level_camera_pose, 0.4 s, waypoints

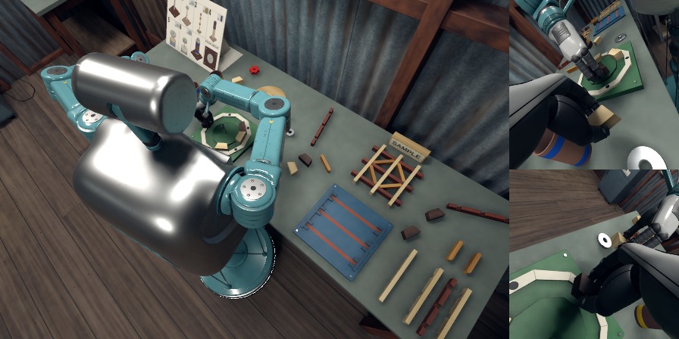R -304 888 700, 11 99 -6, -89 13 44, 23, tips 16 27 125, 21 64 126, 4 65 125. L -429 878 785, 7 99 -12, -95 10 29, 23, tips 15 -28 124, 21 -66 125, 5 -66 125. Base. Camera 967, -10 88 46, 99 12 0
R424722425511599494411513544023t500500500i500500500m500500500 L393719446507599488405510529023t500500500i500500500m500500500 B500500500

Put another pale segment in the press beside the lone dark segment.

R424724425511599494411513544008t501519495i500487496m501493497 L393719446507599488405510529008t501481494i499511497m500507497
